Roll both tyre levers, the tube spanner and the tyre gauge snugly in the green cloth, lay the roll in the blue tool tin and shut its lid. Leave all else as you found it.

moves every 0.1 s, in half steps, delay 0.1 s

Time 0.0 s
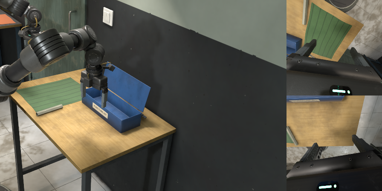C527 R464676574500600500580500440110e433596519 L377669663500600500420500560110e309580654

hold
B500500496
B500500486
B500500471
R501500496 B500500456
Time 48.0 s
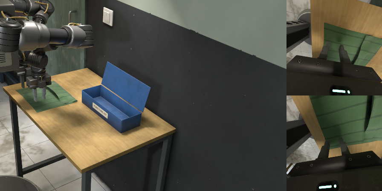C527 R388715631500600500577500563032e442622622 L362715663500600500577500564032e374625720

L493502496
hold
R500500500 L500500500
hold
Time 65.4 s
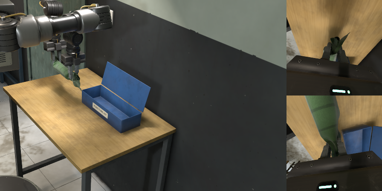C527 R429686647501600501578498563021e463593604 L400686683510599490578499563021e359594735

hold
hold
R499498498
hold
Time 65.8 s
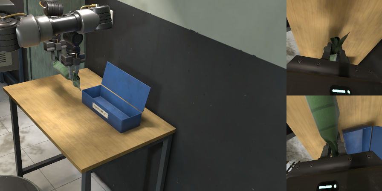C527 R429686647501600501578498563021e463593604 L400686683510599490578499563021e359594735

hold
hold
R515498488 L516498489
R535496476501500498500 L533496476502500499500
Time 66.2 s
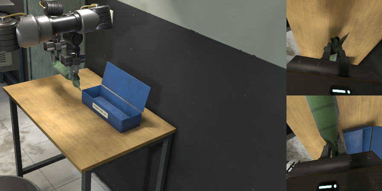C527 R430686647502600501578498563021e464593603 L400686683510599490578499563021e360594734

R560494461 L557496459501498498500
R579494447503498497500e541486431 L575494448503498497500e569494450
R589494440e544486417 L585494441503498497500e580492437
R589494440503498497500e541488414 L587492439503498497500e578492431
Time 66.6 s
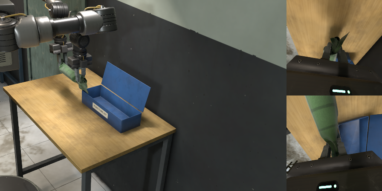C527 R444685638503600503577496564021e472591590 L414686674511599492577497563021e373594725

R589494440e536490413 L585492439503498495500e570498431
R589494440501498496500e532490412 L585494439503498495500e567500428
R590494442501500496500e526492414 L585494441503498495500e564500424
R590494442503500495500e522492415 L587494441503498497500e561500419
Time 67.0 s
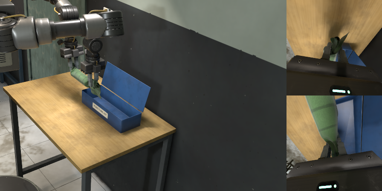C527 R461685627505600504576494565021e478590573 L431685662514599493576494564021e387594711

R592494442e518494416 L587494441503498497500e556500416
R590496442503498497500e513496420 L585496441503498497500e553502413
R586506443503498497500 L582508444503496495500e546510413
R577524450501498496500 L575524450
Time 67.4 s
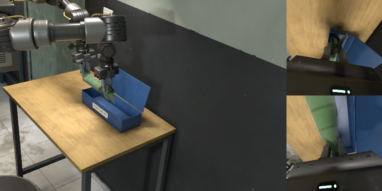C527 R479685615506600507575491565021e482589557 L448685650515599495575492565021e397595693

R554552464 L553552465
R531572483 L529574484500500500500
R512580499 L513580501
R507572509 L507572511
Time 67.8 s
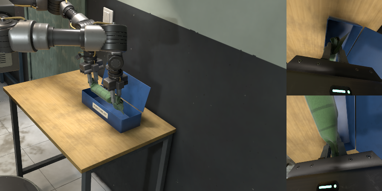C527 R487697610507600506575491566021e483598554 L456697645515599495575491566021e401604683

R510558514501500498500 L508560514503500497500
R514548515505500496500 L512550515505500495500
R517542516507500494500e497530513 L517544518505500495500
R517542518507502494500e497530518 L518544522505500495500
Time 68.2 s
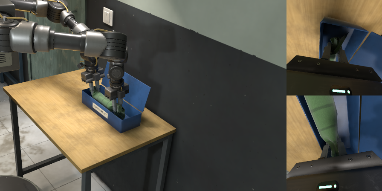C527 R490708613509599508574488566021e482605556 L459708647518598497575488565021e402612681

R518542522504502493500e495530520 L518544522507500494500
R518542522504500493500e495532520 L517544522506500492500
R515538519505500495500e496528516 L516538520e495538491
R512532515505500496515e495524514 L513532517505500495515
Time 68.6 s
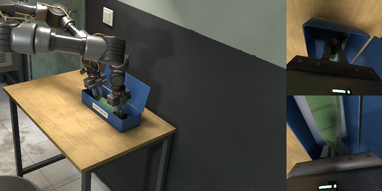C527 R494717617513599511574483565021e481611560 L463717651522598501574483565021e401619678

R507520509503502497500 L507520511
R501512502
hold
L502500501
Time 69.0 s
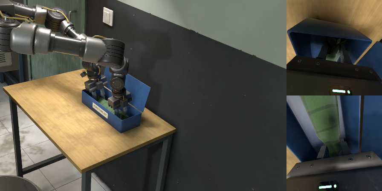C527 R495720618514598512574481564036e481613561 L464720653523597502574481564036e401621677

hold
hold
hold
hold
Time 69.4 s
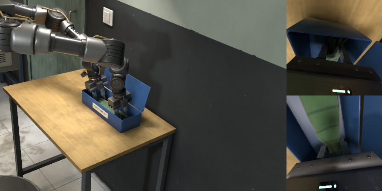C527 R495719618514598512574481564036e481613561 L464719653523597502574481564036e401621677

hold
hold
hold
hold
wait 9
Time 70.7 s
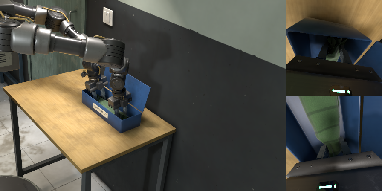C527 R495720618514598512574481564036e481613561 L464719653523597502574481564036e401621677

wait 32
R501500502
hold
hold
hold
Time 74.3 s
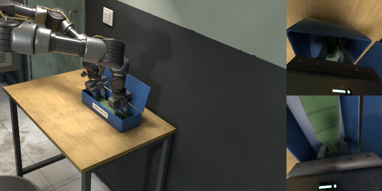C527 R495720618514598512574481564036e481613561 L464719653523597502574481564036e401621677

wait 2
R498480499 L496482499
R495456497 L494460500
R495426495 L491432498
R489412491 L486418494
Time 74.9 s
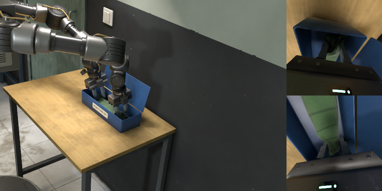C527 R494712617514598512574481564036e482609559 L463713653523597502574481565036e401617680

R489394489 L477404484
R489386489500498500500 L460406474501498502503
R502382499503498495500e499418475 L431430467500498508500e499446519
R517382510508498492500e496420478 L407456463502498514504
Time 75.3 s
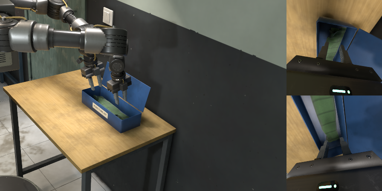C527 R493691616516598514573479565036e483595553 L455696648522597503574482565039e400605686

R530386519509500489500 L392478463502498516500
R538394525509500489505 L389486464502498516500e501484502
R554420539509498489500e495466495 L393492465502498516500e504470493
R568450550509498487508e495482520 L400494467502498516500e508462485
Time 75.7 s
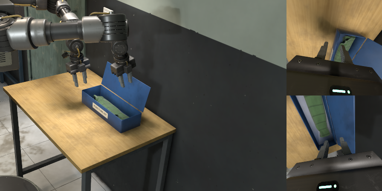C527 R501670621523595521571469563037e481583550 L434692641513599504574488566040e400600687

R562482545508500490500e497498528 L421496476503498512503
R549494536506500492500 L443496482503498510500
R526504518 L471500491
L486500495
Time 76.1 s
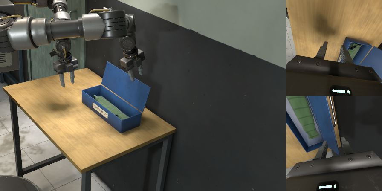C527 R510668628528593525569463562044e481583555 L423691637507600506574491566043e401597685

R500500500
hold
L500500500
R500510500
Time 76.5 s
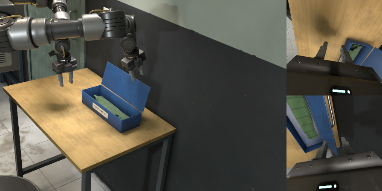C527 R510668628528593525569463562044e481583555 L422691637506600506574491566043e401597685

R500530500
R494544493
R486546487
R472532474502500499500
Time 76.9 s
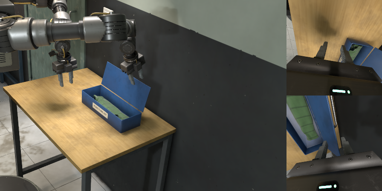C527 R509675627528593525569463562044e482587554 L422691637506600506574491566043e401597685

R456514460503500497500
R443508449505500495500
R439514444506500492500e500506440
R441526446511500487500e498518432
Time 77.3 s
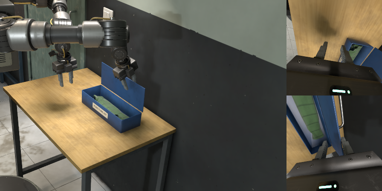C527 R500677618531591528567458561044e482589544 L422691637506600506574491566043e401597685

R445536451517500481500e498538432
R451544459523500477500e495558429
R460550467524500475500
R468552474522500475500
